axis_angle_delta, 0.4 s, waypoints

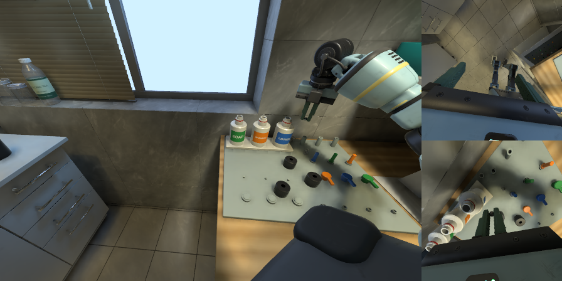R 436 -623 191, 3 -9 -100, -94 -34 0, 10. L 362 236 351, 0 0 -100, 0 -100 0, 110. Base. Head -33 36. Camera 210 -47 451, 68 -44 -59, -54 -84 0

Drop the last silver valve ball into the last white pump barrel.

right position: 5.9 0.2 2.2; rotation: -0.28 -0.12 0.95 1.9; gripper: 0.8
left position: 0.0 0.0 0.0
base: 0.0 0.0 0.0
